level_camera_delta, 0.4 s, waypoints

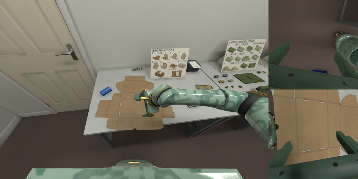R 49 457 280, -33 88 34, -17 -41 90, 110. L -678 318 112, -1 100 0, 100 1 0, 110. Base. Head 0 49. Camera 1400, 0 75 66, 100 0 0

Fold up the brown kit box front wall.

R583534410459526471500 L500500500
